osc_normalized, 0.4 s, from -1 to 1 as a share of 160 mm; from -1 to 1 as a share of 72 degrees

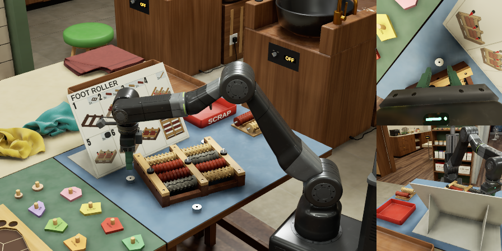R 632 258 80, 0 0 -100, 61 -80 0, 40. Base. Camera -529 1541 1168, 51 -71 -48, -81 -58 -1

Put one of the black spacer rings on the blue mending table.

[-0.339, -0.415, 0.163, -0.001, 0.001, -0.149, 0.36, 0.000, 0.000, 0.000]
